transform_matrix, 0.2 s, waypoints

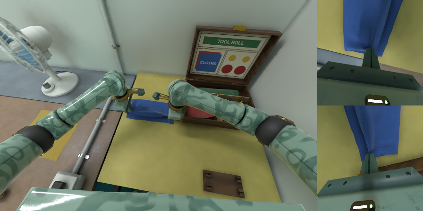R 465 -43 807, 13 6 -99, 99 -8 13, 2. L 496 165 804, 10 -8 -99, -99 10 -11, 1. Base. Head 3 54. Camera 153 4 1328, 58 3 -81, 5 -100 0
right matrix: 0.072 0.989 0.132 0.465 0.995 -0.080 0.059 -0.043 0.069 0.127 -0.989 0.807; gripper: 0.002
left matrix: -0.112 -0.988 0.102 0.496 -0.991 0.104 -0.080 0.165 0.068 -0.110 -0.992 0.804; gripper: 0.001
base: 0.000 0.000 0.000
head: 0.051 0.949

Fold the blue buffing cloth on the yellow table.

right matrix: 0.076 0.986 0.147 0.463 0.995 -0.085 0.058 -0.044 0.069 0.142 -0.987 0.807; gripper: 0.005
left matrix: -0.112 -0.988 0.102 0.495 -0.991 0.104 -0.079 0.165 0.068 -0.110 -0.992 0.804; gripper: 0.000
head: 0.053 0.949
